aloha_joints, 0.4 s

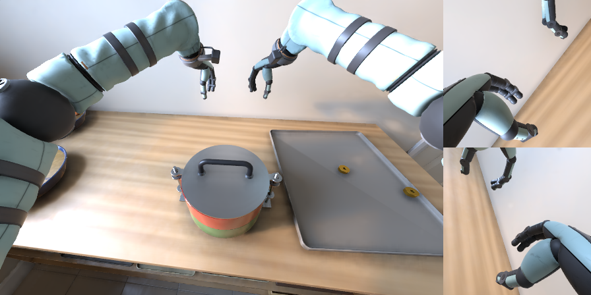R joints 114 43 -70 56 117 -80 30, 706 -72 201, 0 0 -100, 84 55 0, 46, tips 13 10 105, 20 68 105, 5 69 105. L joints 113 43 -68 63 104 -89 61, 703 93 198, -1 -1 -100, -98 21 1, 46, tips 13 -10 105, 20 -68 105, 5 -69 105. Torso joints 149. Base. Head 4 29. Camera 224 14 411, 72 6 -69, 7 -100 -1
[1.975, 0.754, -1.179, 1.103, 1.810, -1.556, 1.066, 0.57, 0.013, -0.010, 0.105, 0.020, -0.068, 0.105, 0.005, -0.069, 0.105, 1.993, 0.752, -1.226, 0.985, 2.037, -1.401, 0.522, 0.57, 0.013, 0.010, 0.105, 0.020, 0.068, 0.105, 0.005, 0.069, 0.105, 0.149, 0.000, 0.000, 0.000, 0.069, 0.504]

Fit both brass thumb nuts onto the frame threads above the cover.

[1.976, 0.757, -1.180, 1.112, 1.810, -1.557, 1.071, 0.57, 0.013, -0.010, 0.105, 0.020, -0.069, 0.105, 0.005, -0.069, 0.105, 1.993, 0.756, -1.227, 0.993, 2.036, -1.400, 0.527, 0.57, 0.013, 0.010, 0.105, 0.020, 0.069, 0.105, 0.005, 0.069, 0.105, 0.149, -0.035, -0.046, -0.184, 0.068, 0.506]
